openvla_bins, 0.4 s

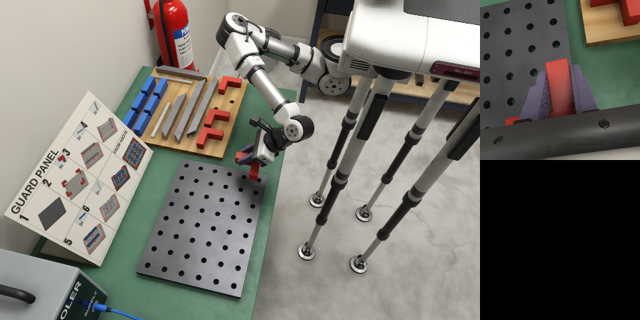R 9 -10 1088, -66 33 67, 18 -81 57, 25. Base. Camera 999, 0 -58 -82

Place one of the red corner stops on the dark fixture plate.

137 155 150 129 132 136 0 128 128 128
